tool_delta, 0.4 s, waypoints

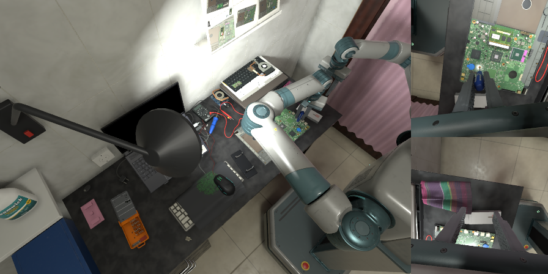R 545 983 786, 0 100 0, 64 0 -77, 61. L 416 1013 643, -1 100 -1, -87 -1 50, 19. Base. Camera 1131, -5 88 47, 100 5 0

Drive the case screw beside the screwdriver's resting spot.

R500500500 L499499501501500426481 B500500500
